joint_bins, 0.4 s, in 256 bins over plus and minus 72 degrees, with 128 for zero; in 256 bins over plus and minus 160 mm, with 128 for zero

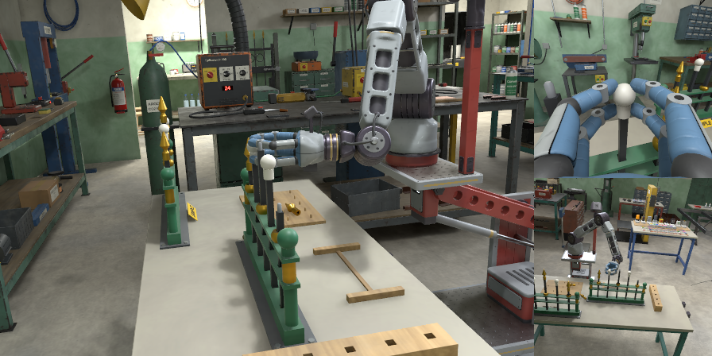R joints -53 45 107 -110 81 -120, 853 360 289, 96 -27 1, -27 -96 5, 14, tips 18 -13 147, 18 17 147, -18 15 146, -18 -15 146. Torso joints 406. Base. Camera 1035 1384 505, -19 -95 -26, -98 21 -5

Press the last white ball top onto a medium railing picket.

128 128 128 128 127 127 34 128 124 128 128 134 128 128 134 128 128 123 128 128 128 128 128
